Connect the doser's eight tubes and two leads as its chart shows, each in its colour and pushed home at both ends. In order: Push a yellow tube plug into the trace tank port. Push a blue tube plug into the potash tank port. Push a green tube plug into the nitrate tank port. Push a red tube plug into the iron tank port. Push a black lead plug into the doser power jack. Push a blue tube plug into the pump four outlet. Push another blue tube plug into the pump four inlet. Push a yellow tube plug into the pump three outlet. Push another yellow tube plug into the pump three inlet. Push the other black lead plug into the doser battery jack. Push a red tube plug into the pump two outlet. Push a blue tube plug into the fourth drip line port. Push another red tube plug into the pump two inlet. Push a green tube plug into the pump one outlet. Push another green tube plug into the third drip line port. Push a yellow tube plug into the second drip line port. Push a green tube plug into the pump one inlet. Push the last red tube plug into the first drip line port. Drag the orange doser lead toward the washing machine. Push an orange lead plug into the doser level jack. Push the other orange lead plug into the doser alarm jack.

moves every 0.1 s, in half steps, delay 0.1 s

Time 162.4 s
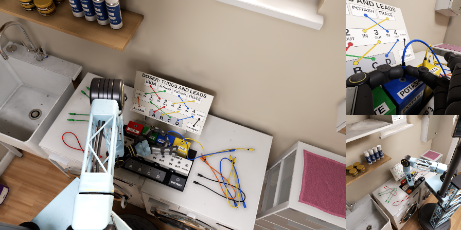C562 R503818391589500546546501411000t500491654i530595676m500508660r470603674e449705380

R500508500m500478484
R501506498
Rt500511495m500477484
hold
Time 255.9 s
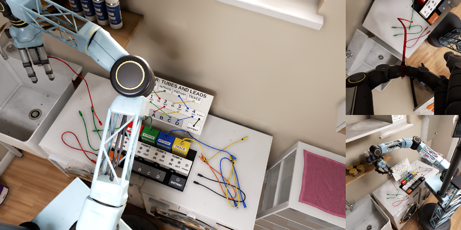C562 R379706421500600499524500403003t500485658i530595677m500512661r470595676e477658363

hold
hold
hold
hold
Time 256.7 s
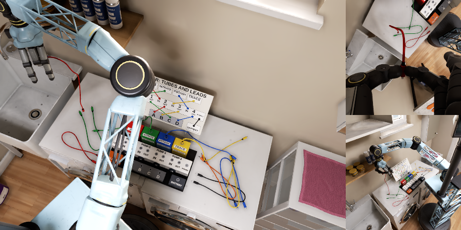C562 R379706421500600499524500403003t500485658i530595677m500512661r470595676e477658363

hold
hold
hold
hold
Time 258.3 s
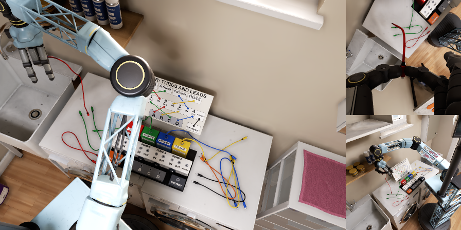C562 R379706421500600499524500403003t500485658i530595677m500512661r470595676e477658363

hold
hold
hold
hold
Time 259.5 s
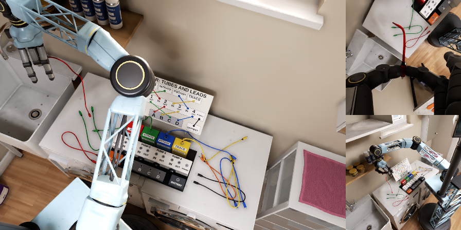C562 R379706421500600499524500403003t500485658i530595677m500512661r470595676e477658363

hold
hold
hold
hold
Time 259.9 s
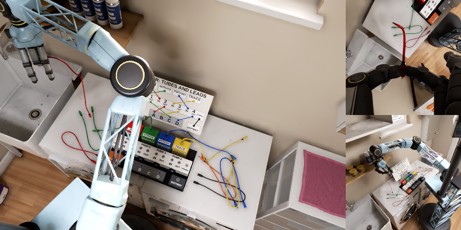C562 R379706421500600499524500403003t500485658i530595677m500512661r470595676e477658363

hold
hold
hold
hold
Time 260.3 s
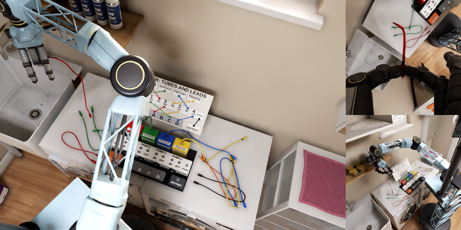C562 R379706421500600499524500403003t500485658i530595677m500512661r470595676e477658363

hold
hold
hold
hold
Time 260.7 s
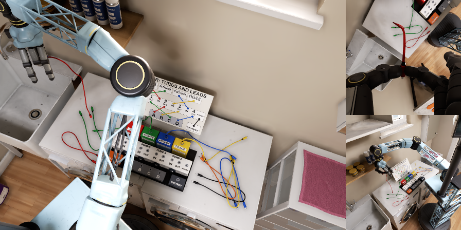C562 R379706421500600499524500403003t500485658i530595677m500512661r470595676e477658363

hold
hold
R496516516504494489500
R490532531506490476500e438484504
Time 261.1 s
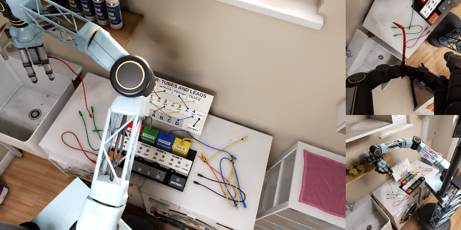C562 R379706421500600500525500403003t500485658i530595677m500512661r470595676e477658363

R483544543508488470500e416474503
R483546548511486467500
R490548547515484465500
R490552547515484465500e415500505
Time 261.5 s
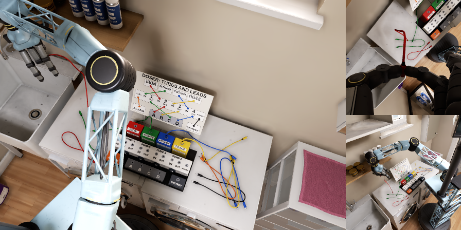C562 R377715431521597506534499406003t500485658i530595677m500512661r470595676e462655365

R490552547517486466500e417494497
R494552544517486466500e425502499
R499552543518484467500e435514505
R500556546518484467500e441524508
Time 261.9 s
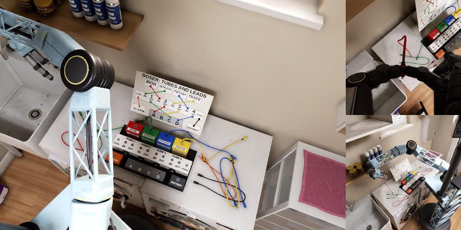C562 R376726441543588519543499410003t500485658i530595677m500512661r470595676e445656366

R498556545520484468500e442528509
R496556544520484468500e445532508
R499556543522484469500e448534508
R501556544522484469500e448536508
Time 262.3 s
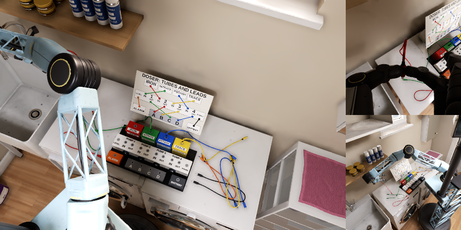C562 R376738451558573535552499415003t500485658i530595677m500512661r470595676e433662368

R499556543522484469500e450540507
R499556538522486473500e454542509
R503566523514490483500e474542510
R508578507508496493500e489542512
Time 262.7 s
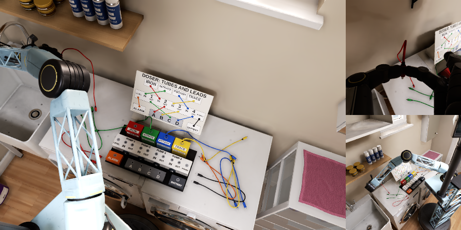C562 R376750460567555550560499420003t500485658i530595677m500512661r470595676e423670369

R516600493506500494500e494554515
R523610483508502490500e490560515
R548598463510504487500e505540512
R575570439511504483500
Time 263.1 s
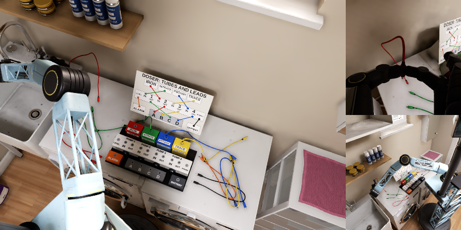C562 R380771458570548552559500420003t500485658i530595677m500512661r470595676e420682372

R596542423513506484500e517474498
R601530417511508483500e502456488
R600524418510508483500e493456484
R600526418510508483500e479464484
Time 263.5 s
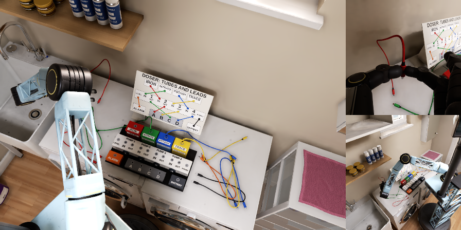C562 R399780442577535554557500418003t500485658i530595677m500512661r470595676e423678372

R605526419510510483500e472474484
R605530423511510481500e467490489
R605538430511510481500e472510496
R607544438510510483500e468526500
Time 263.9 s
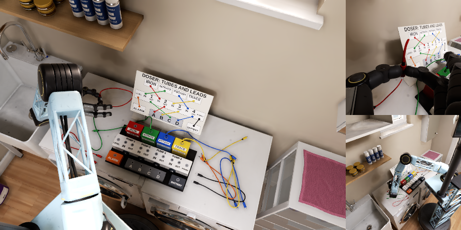C562 R421786426583520552553500415003t500485658i530595677m500512661r470595676e419673369

R610548442510510483500e480540507
R609550444510510483500e469550506
R609552444507508483500e481556510
R603554447505506487500
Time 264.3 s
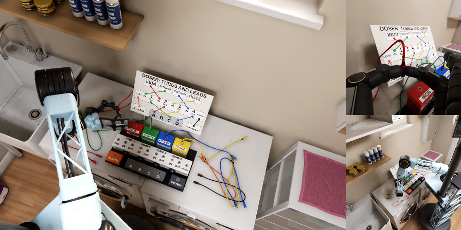C562 R445797414587506549549500413003t500485658i530595677m500512661r470595676e413680370

R583564462504504493500
R557572479t500516488m500478487
R529566493
R512552500
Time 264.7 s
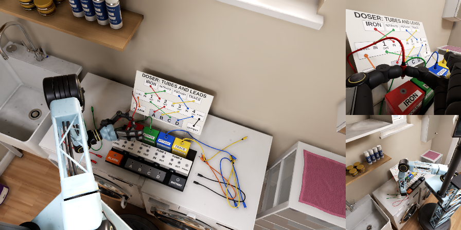C562 R460810407588501547547500412003t500485658i530595677m500512661r470595676e414694373

R506528501e504528505
Re511506504
hold
hold
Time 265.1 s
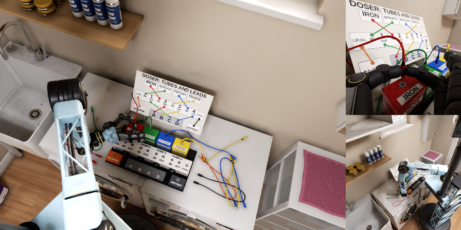C562 R461816407589501547547500411003t500485658i530595677m500512661r470595676e415701374

hold
hold
hold
R498502499
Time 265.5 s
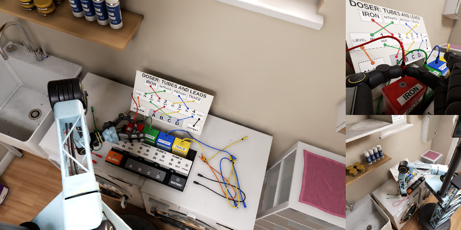C562 R461816407588501547547500412003t500485658i530595677m500512661r470595676e415701374

R495504497500502500500
R493506496
R497508498
R499510497
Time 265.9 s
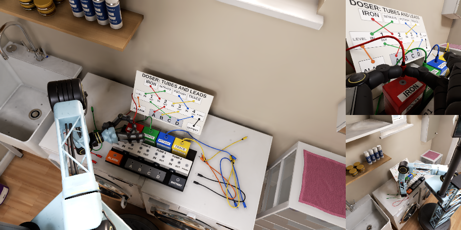C562 R460817407589501546546500411003t500485658i530595677m500512661r470595676e414701374

R501510498
R500508500
R502508501
R504510500
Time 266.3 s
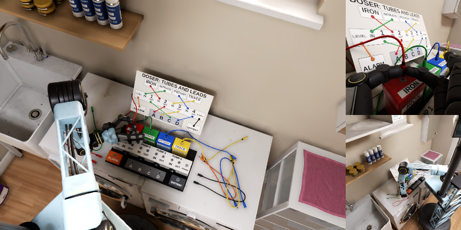C562 R460819407589501546546500411003t500485658i530595677m500512661r470595676e414703374

R504510500
R502508501
R500508500
R498512499
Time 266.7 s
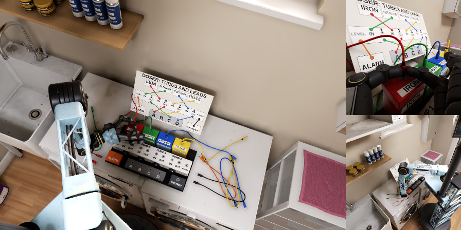C562 R461820407589501546546500411003t500486658i530595677m500512661r470595676e414705375

R498512499
R498512499
R498514499
R498514499
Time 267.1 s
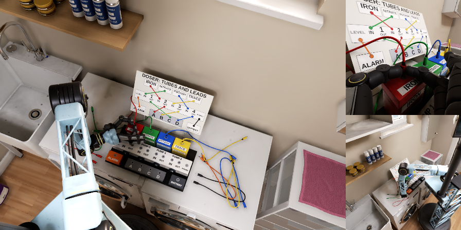C562 R461821407589501546546500411003t500486658i530595677m500512661r470595676e414707375

hold
hold
hold
R500500500
hold
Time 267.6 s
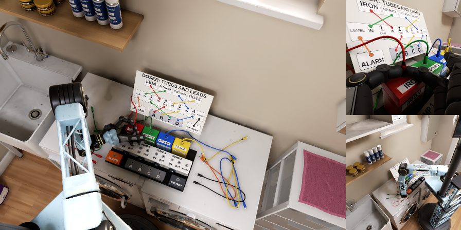C562 R461822407589501546546500411003t500486658i530595677m500512661r470595676e414708375

hold
hold
R500500500
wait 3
Rt500511492m500483491
Rt500503498m500495498
Rt500499500m500500501
Rm500501500
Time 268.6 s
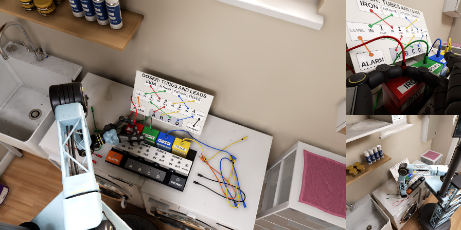C562 R461822407589501546546500411003t500486658i530595677m500512662r470595676e414707375

Rt500499500m500501500
Rt500498500m500501500
Rt500496500m500503500
Rt500493500i500511494m500508499r500511494
Ri500517491m500509498r500517491
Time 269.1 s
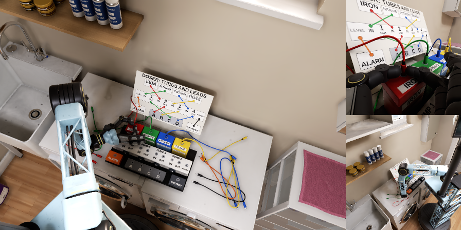C562 R461822407589501546546500411008t500483658i530595677m500514662r470595676e414707375

Ri500520487m500505499r500517490
Ri500516489m500501499r500515490
Ri500513490m500499500r500513490
Ri500509493r500510492
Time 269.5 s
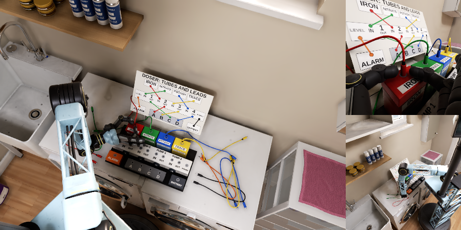C562 R461822407589501546546500411020t500478658i530615665m500522660r470614665e414707375

Rm500499500r500506495
R497498498i500503498
R483498490r500502499
R469492483
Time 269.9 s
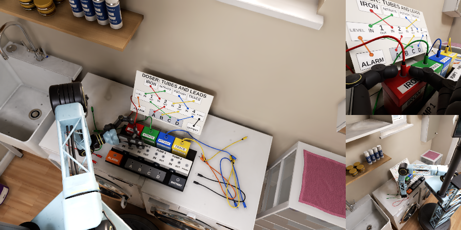C562 R460822407589501546546500411020t500477658i530625657m500521660r470624658e413707374

R456474476e462474486
R452448476i500502498e445446476
R451418477498508503500e457412474
R470404479498518508500
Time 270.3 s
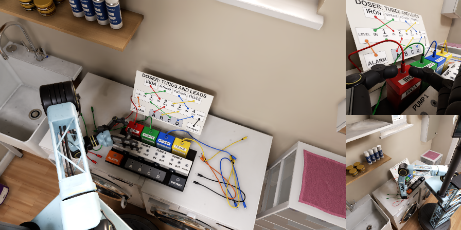C562 R453817403589501546546500411020t500477658i530623659m500520660r470625657e406702372

R530422483495528513500
R589454483495536518500t500502500i500502498m500498500
R622478483494540519500m500497499e615438516
R625490480496540520500t500504498i500499501m500494497r500497502e625448514
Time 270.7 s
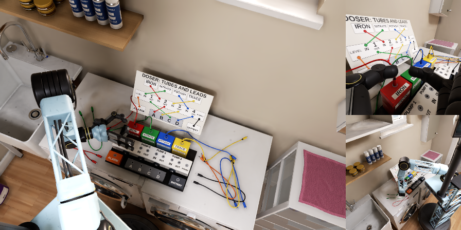C562 R457802398595511531531500405019t500478658i530623659m500520660r470625657e413681370

R625494480497538521500t500500499i500502498m500499500r500500499
R627494481499538522500t500502499i500501499m500497499r500498502
R628494480500538521500t500500501i500503497m500502501r500502498
R626494479502538522500t500500501i500504496m500502501e623460488
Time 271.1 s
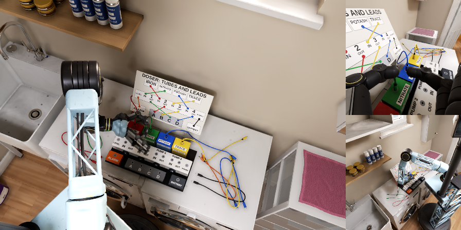C562 R483801394597526504504500400013t500480657i530621660m500516659r470623658e438671372

R625494480502538522500m500502501e627462481
R626494479503538523500i500505496e625466476
R626494479506538522500r500503497e619470470
R626494479507538520500i500503497r500503497e617474467
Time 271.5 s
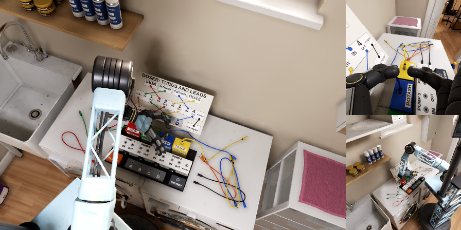C562 R509800389589540478476500403015t500480658i530622659m500518660r470619662e463664369

R626496479507536520500r500503497e614482463
R625496478510536519500r500503497e610484458
R615496479511534517500r500503497e598490459
R601494483510528515500e586494461
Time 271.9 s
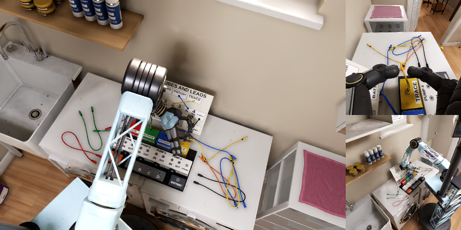C562 R535799385574553458451500413015t500480658i530625656m500518660r470617664e487660361

R578496486508522511500r500505496
R559498489505516507500r500506495
R531498494504508505500r500505496
R510500499502502501500r500505496
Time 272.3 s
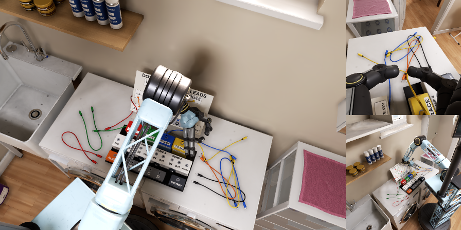C562 R553799381561561449436500423015t500480658i530625656m500518660r470618663e502660355

Rr500505496
Rr500505496
hold
hold
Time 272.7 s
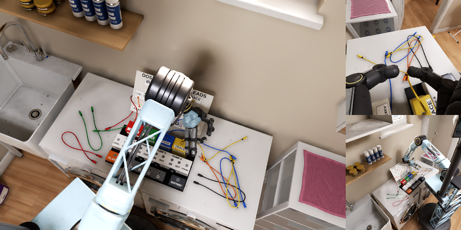C562 R554799381560562449435500424015t500480658i530625656m500518660r470623659e503660354

R499504486504494505500t500496500m500504500r500502498
R497514464509484512500t500495500m500505500
R494522437513474518500
R492526415515464527500
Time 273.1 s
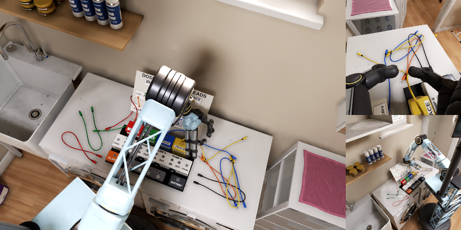C562 R554800378560565454439500420020t500477658i530625656m500521660r470623659e504656352

R490530403517458535500
R489530396515456538500e548428410
R490532394513456542500
R491538397510454544500
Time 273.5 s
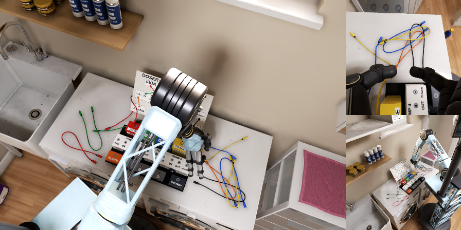C562 R552807360554581479465499406024t500475658i530625656m500523660r470623659e510642337

R491554408505454544500
R493572423503454545500
R499578449499460538500
R503574474498466533500
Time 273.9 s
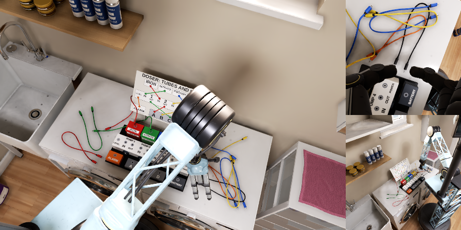C562 R549818341531595497499497400024t500475658i530625656m500523660r470623659e524639322

R502568492495470529500
R503562499496474523500
R506548506497480517500
R507540499498484512500
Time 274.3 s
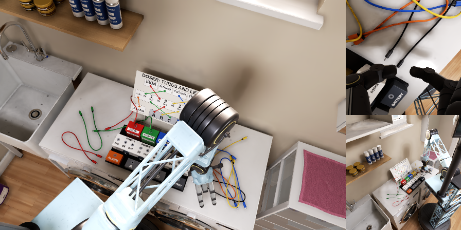C562 R548833338511599499522497403024t500475658i530625656m500523660r470623659e527650329

R503534504496486511500
R500538500495488509500
R502542501497494505500
R501540498
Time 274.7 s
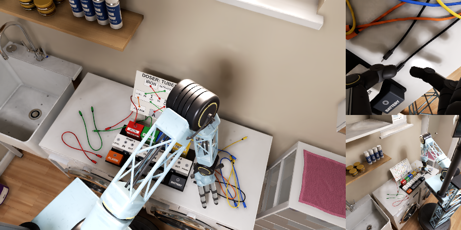C562 R549841338502600497532497405024t500475658i530625656m500523660r470623659e519660344

R501524498
hold
hold
hold
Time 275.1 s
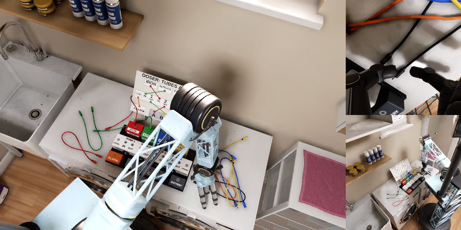C562 R549847338501600497533497406024t500475658i530625656m500523660r470623659e522665345

R499500497
R494502499
R491506500
R491506500500498500500
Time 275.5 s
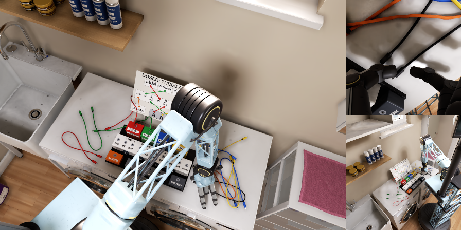C562 R548847338501600497533497406024t500475658i530625656m500523660r470623659e522665344

R490506497
R490506497
R490508497
R492508498
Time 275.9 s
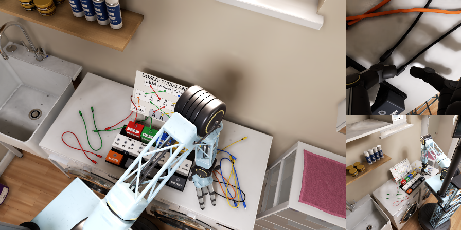C562 R546848337501600497534496406024t500475658i530625656m500523660r470623659e525665342

R492510498
R493510496
R494508499
hold
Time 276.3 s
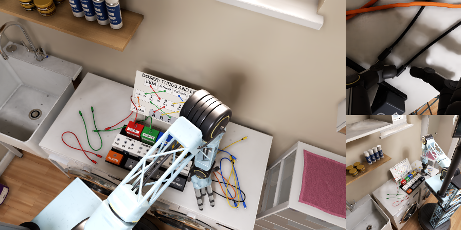C562 R545850337501600497533497406024t500475658i530625656m500523660r470623659e529667339

hold
hold
Rt500504500m500497500r500502498
Rt500506500m500495500
